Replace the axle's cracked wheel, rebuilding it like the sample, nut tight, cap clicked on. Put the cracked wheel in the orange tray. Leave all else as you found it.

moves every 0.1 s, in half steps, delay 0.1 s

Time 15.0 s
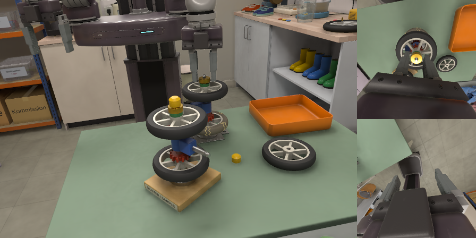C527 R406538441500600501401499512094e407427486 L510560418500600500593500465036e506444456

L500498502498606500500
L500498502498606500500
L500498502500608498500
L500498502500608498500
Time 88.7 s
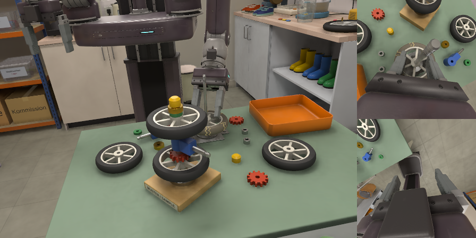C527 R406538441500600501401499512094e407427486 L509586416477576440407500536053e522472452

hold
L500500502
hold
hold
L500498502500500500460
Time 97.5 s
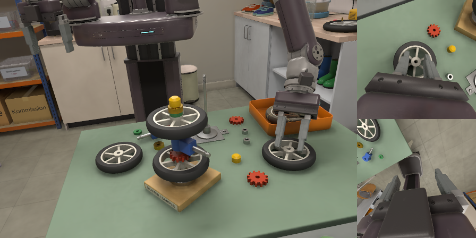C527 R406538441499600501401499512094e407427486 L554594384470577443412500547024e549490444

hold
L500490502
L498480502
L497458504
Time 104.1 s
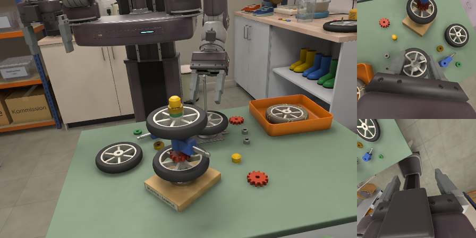C527 R406538441499600501401499512094e407427486 L509569415478577439406500534056e517456462

L515410466
L524432447
L531470426
L537506410
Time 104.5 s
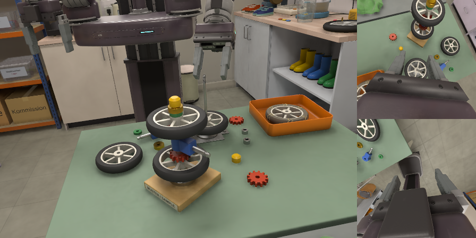C527 R406538442500600501401499512094e407427486 L514555404478577440406500534056e517446463

L539532411
L539546415
L536556420
L535564424
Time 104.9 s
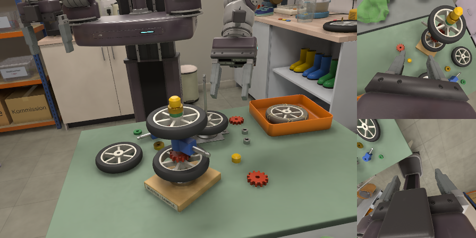C527 R406538441500600501401499512094e407427486 L522565384478577440406500535056e523458449

L532568430
L530572434
L527574441
L523570451
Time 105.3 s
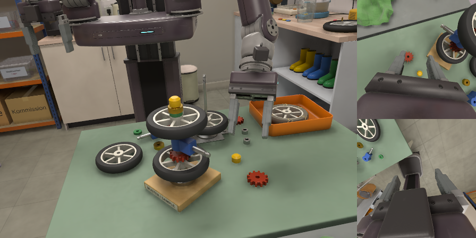C527 R406538441500600501401499512094e407427486 L529581369478577440406500535056e528476437

L515558468
L508542485
L503526496
L500514502
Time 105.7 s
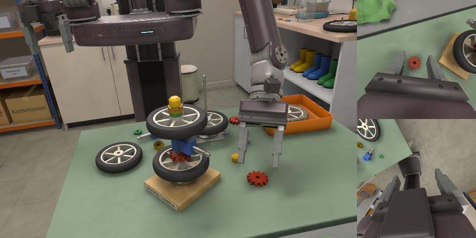C527 R406538441499600501401499512094e407427486 L531591364478577440406500534056e530487434

L498506502
hold
hold
hold
L500508502
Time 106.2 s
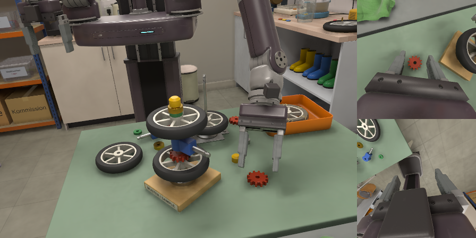C527 R406538441499600501401499512094e407427486 L531592364478577440406500534056e530489434

L498518502
L498522502
L498518502
L500514502
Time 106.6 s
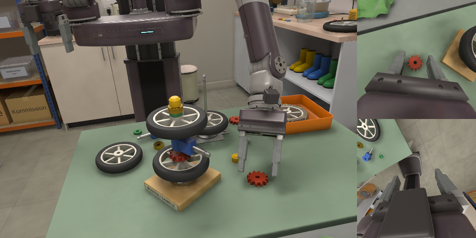C527 R406538441499600501401499512094e407427486 L531596364478577440406500534056e530493433

L500508502
hold
hold
hold
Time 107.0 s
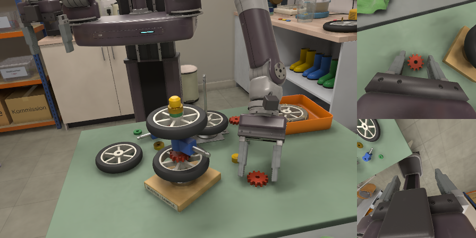C527 R406538441499600501401499512094e407427486 L531598364478577440406500534056e530494433

hold
L500498502500500500460
L500498502500500500460
L498496502500500500460
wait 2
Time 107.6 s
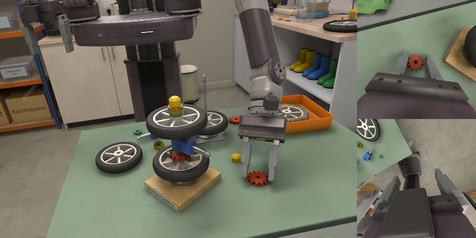C527 R406538441499600501401499512094e407427486 L531598364478577440406500534043e530494433

L499486504
L499472506
L494448515
L486424528
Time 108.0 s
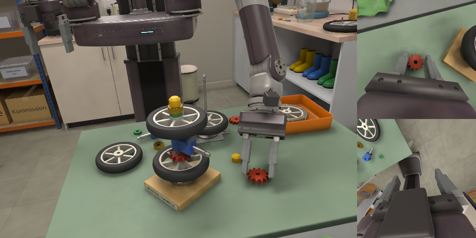C527 R406538441499600501401499512094e407427486 L531594365478577440406500534043e530488434

L477418547
Re500502498 L471424560e487412531
L468428568
L467432572
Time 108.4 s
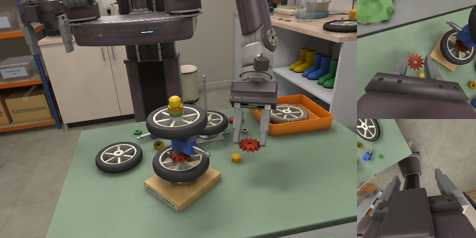C527 R406538441499600501401499512094e407427486 L527577375479576439406501534043e526469442

L467436576
L464436578
L464438578
L464442578
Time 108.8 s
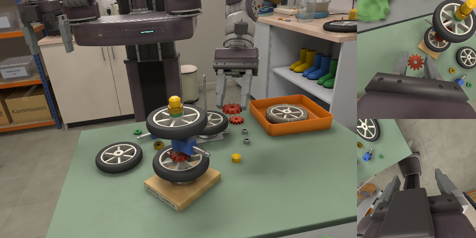C527 R406538441499600501401499512094e407427486 L520563391479576439406501534043e521453454

L462446579
L462448581
L467458574
L471470562
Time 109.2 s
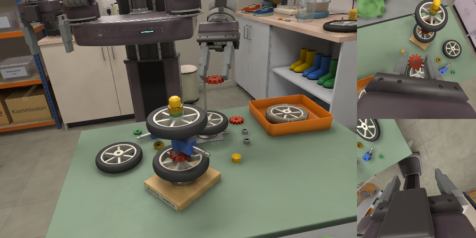C527 R406538441499600501401499512094e407427486 L512552408479577439406501534043e515442469

L480490542
L488506525
L497512510
L499512504
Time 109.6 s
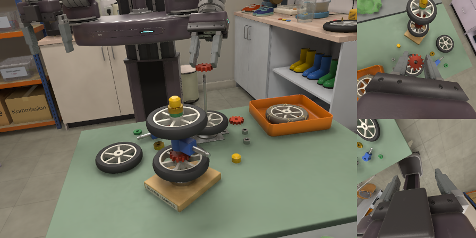C527 R406538442500600501401499512094e407427486 L509550416478577440406500534043e513441472

hold
hold
hold
L498500502
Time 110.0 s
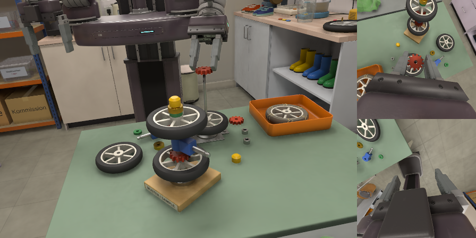C527 R406538442500600501401499512094e407427486 L509552416478577440406500534043e513441472

hold
L500504500
L500508502
L500510502
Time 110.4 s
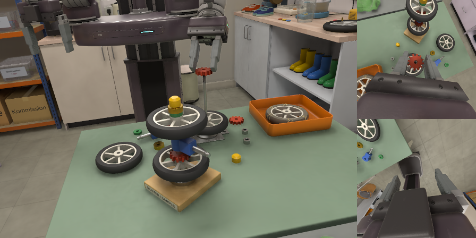C527 R406538441500600501401499512094e407427486 L509553416478577440406500534043e514442471

L500508502
L500508502
hold
hold
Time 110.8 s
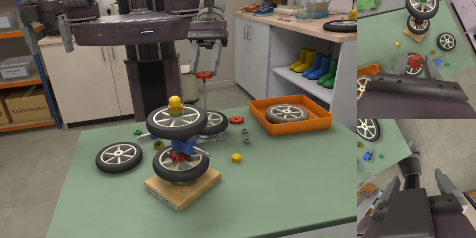C527 R406538441499600501401499512094e407427486 L509555416478577440406500534043e514444470

hold
L500518502
L500536502
L500528502498500500500
